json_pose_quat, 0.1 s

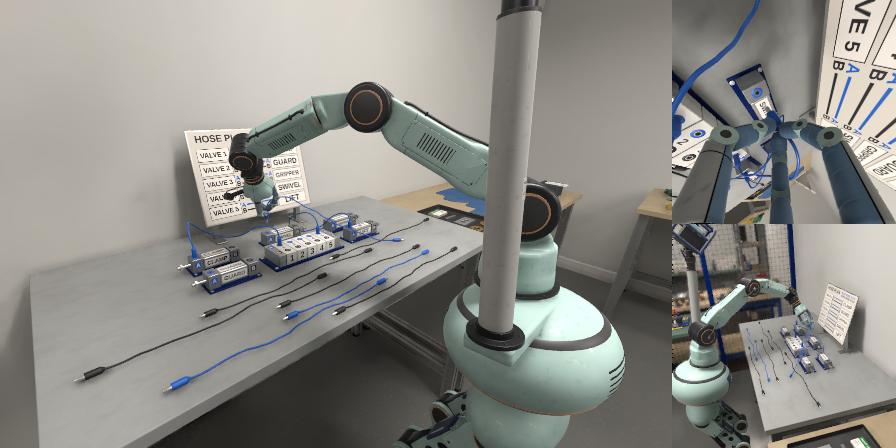R 650 208 985, 40 -45 -79, 55 -57 61, 6, tips 0 -19 147, 7 -1 142, -6 -3 141. Base. Camera -249 714 1321, 69 -63 -36, -66 -75 3
{"arm": {"position": [0.650, 0.208, 0.985], "rotation": [0.301, 0.880, 0.351, 0.109], "gripper": 0.006, "thumb": [0.000, -0.019, 0.147], "index": [0.007, -0.001, 0.142], "middle": [-0.006, -0.003, 0.141]}, "base": [0.000, 0.000, 0.000]}

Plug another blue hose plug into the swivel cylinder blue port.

{"arm": {"position": [0.650, 0.206, 0.962], "rotation": [0.306, 0.877, 0.354, 0.112], "gripper": 0.009, "thumb": [0.000, -0.018, 0.146], "index": [-0.008, -0.004, 0.133], "middle": [0.009, -0.005, 0.132]}}
